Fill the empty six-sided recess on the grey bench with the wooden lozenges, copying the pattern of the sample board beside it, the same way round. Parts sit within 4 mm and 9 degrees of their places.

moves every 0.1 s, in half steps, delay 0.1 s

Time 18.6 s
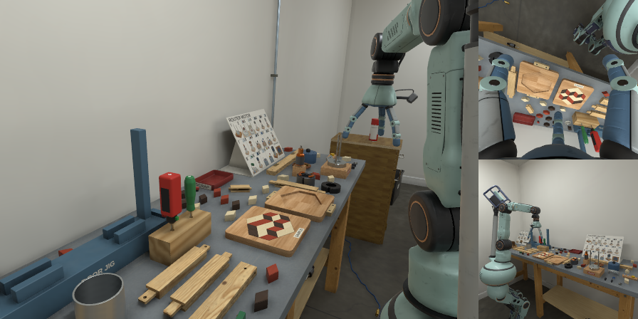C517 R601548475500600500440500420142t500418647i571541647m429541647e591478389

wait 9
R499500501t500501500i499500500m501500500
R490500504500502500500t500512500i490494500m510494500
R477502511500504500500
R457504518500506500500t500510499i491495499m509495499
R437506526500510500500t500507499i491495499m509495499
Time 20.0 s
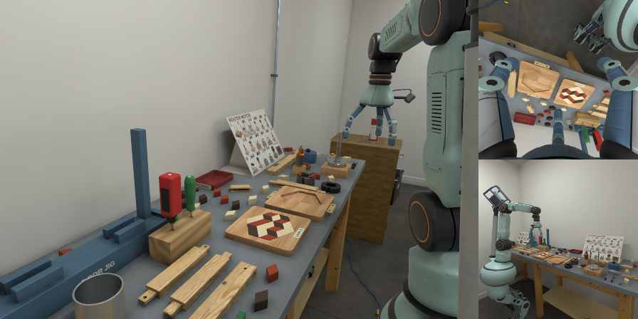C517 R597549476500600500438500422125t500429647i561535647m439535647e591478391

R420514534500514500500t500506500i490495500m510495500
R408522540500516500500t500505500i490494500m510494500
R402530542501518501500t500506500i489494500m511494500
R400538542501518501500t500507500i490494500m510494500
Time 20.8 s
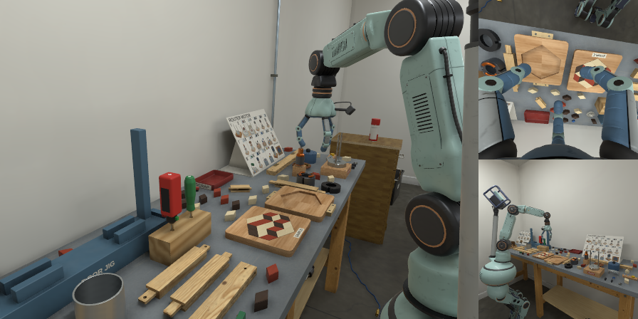C517 R555565494501600500420501440071t500449646i534520642m466520642e584485415

R404580541501516501500t500512495i491495491m509495491
R405588542501516501500t500512491i496498495m504498495
R402598542501518501500t500512488i498499498m502499498
R404602541501518504500t500510493i498499499m502499499
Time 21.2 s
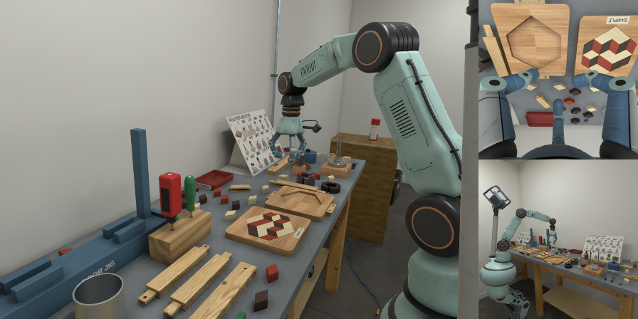C517 R537581502501600500414501449050t500463640i526515633m474515633e572496430

R414598537501516504500t500507500i493496497m507496497
R428588532501512501500t500495505i499499500m501499500
R441572525501510501500t500498501
R457554518501508501500t500502495
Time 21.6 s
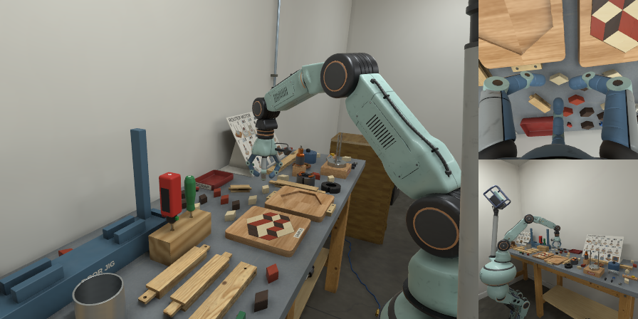C517 R519600509501600499409501458042t500467639i523513632m477513632e561511441

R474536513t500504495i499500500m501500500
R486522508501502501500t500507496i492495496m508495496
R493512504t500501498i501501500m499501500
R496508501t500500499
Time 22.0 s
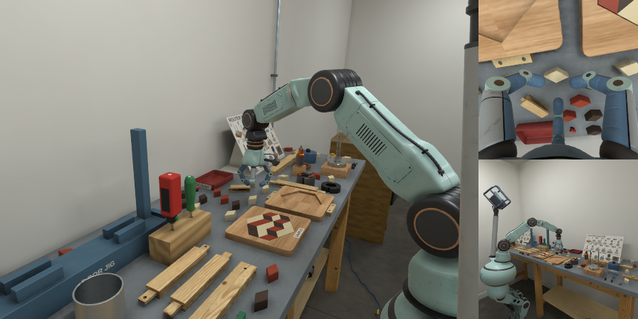C517 R513608512500600500408500461034t500472633i520512630m480512631e558516444

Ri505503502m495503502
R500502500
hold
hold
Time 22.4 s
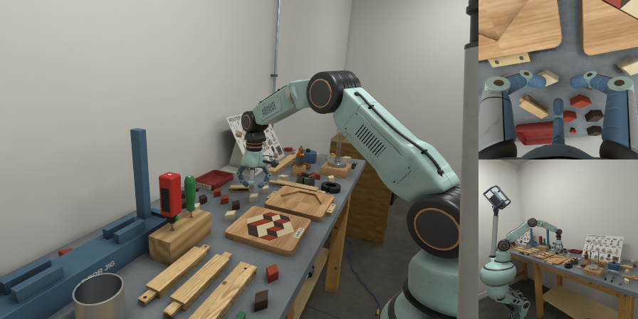C517 R513608512500600500408500461042t500471632i525515632m475514632e558516444

hold
R504500513500504500500t500499500i502501500m499501500
R508504529500510500500
R512520554500516500500
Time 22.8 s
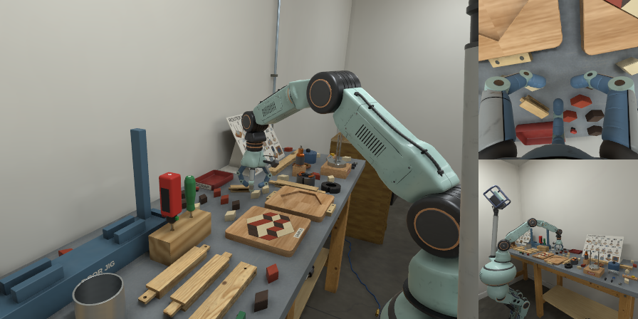C517 R514608515500600500407500465044t500470632i526515632m475515632e558518446

R518534568500522500500m499500500
R512532554501516501500
R506520527501508501500
R502508511
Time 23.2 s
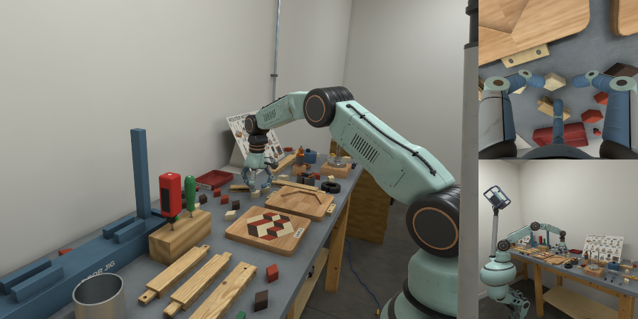C517 R516614526500600500403500475045t500470632i527516632m474515632e558528454

hold
hold
hold
R500502503
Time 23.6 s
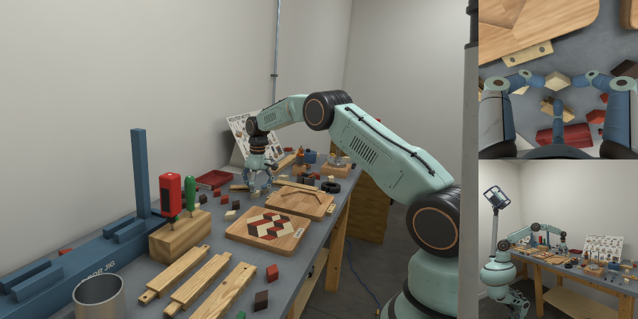C517 R517615526500600500403500476045t500470632i527516632m474515632e558529454

R501506507
R500514506
R501518501500498500500
R500516500
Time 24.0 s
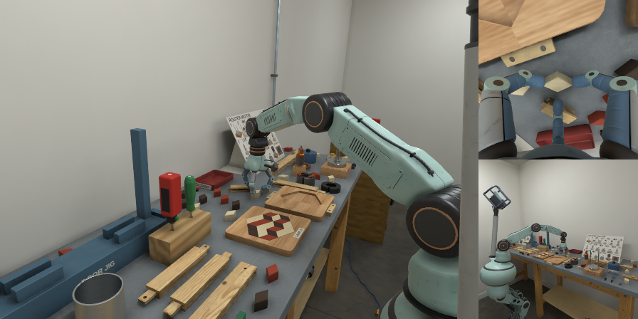C517 R517617527500600500403500475045t500470632i527516632m474515632e558531455

R500510500
hold
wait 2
R500500500t500506500i496498500m504498500
hold
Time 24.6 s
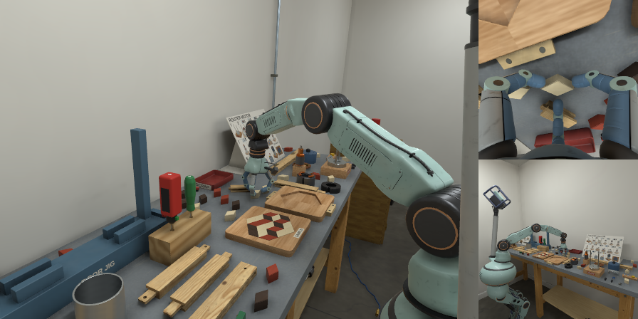C517 R517619527500600500403500475043t500471632i526515632m474515632e558531455

Ri496498500m504498500
Rt500503500i496497500m504498500
Rt500503500i496497500m504498500
Ri496497500m504497500
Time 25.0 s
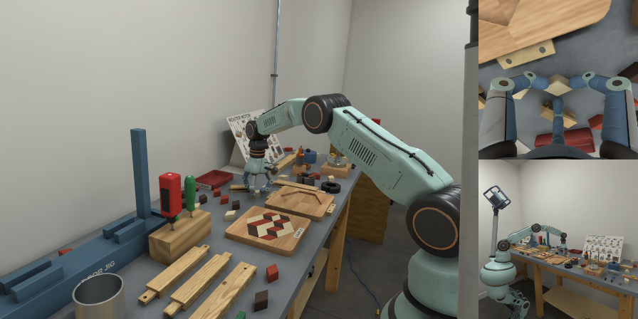C517 R517619527500600500403500475031t500477632i521512632m479512632e558531455

Rt500503500i496498500m504497500
Rt500500501i496498500m502499500
Rt500499499i499500499m501499499
Rt500501498i497498497m504498497
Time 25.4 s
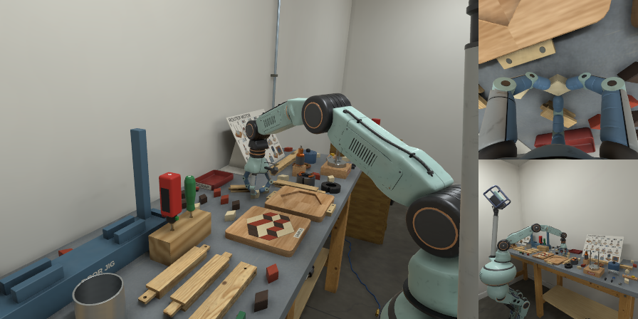C517 R517618527500600500403500475028t500478633i519510633m481511633e558531455

R500496500i497499498m504498498
R500484500
R506470497i497499499m503499499
R516460496500496500500
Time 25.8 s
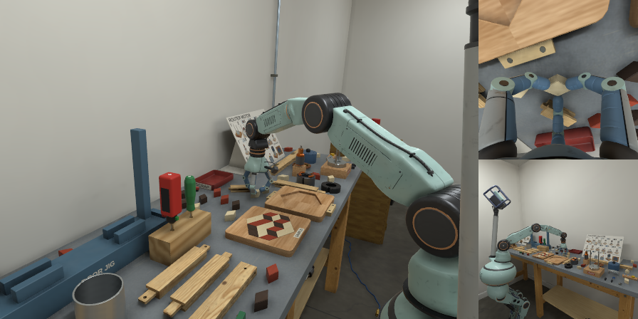C517 R517616527500600500403500475028t500477632i519510632m481511633e559529454

R533458491500488500500t500501500
R554462485499482499500m503498498
R571470480499476499500
R581482476500472500500
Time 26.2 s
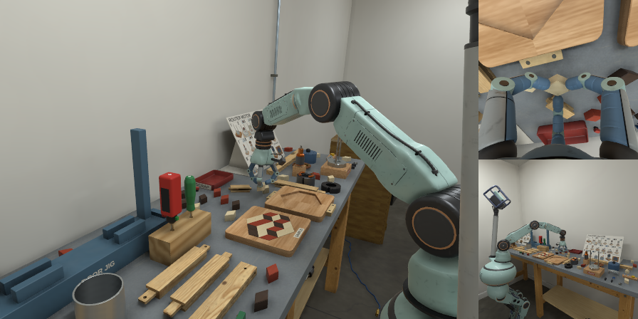C517 R526608524500600500406500465028t500477632i519510632m481511633e565518450

R577492477500474500500
R564502481499480499500i498500499
R543508487499486499500
R526508492
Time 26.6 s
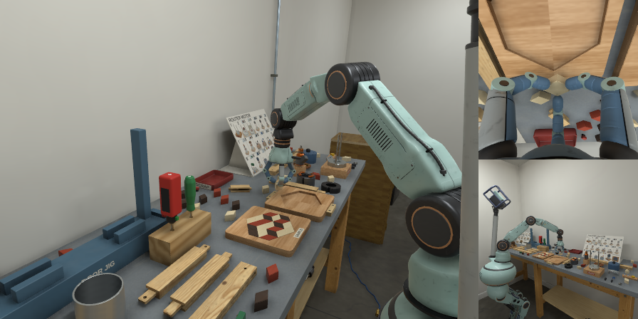C517 R541607520500600500414500449028t500477633i519510632m481510633e571510446

R514506495499498499500
R507504499
Rt500502499i497500499
R500502500
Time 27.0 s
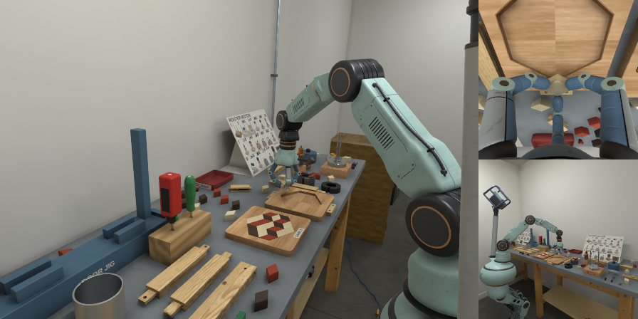C517 R544608519500600500415500447028t500477633i519510632m481510633e572509446

hold
Rm504498498
hold
R501502501
R503504503503502500500
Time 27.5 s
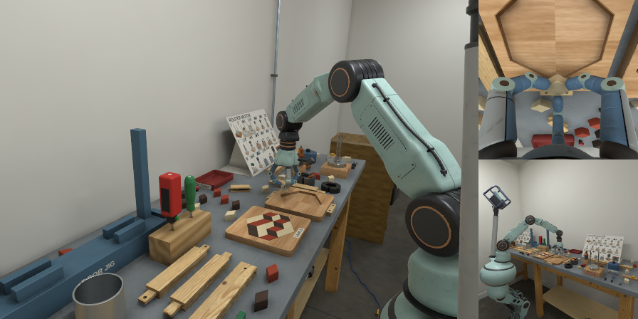C517 R544609519500600500415500448028t500478632i518510632m481511633e572509446

R504506502
R503508500
R500510500
R500512500
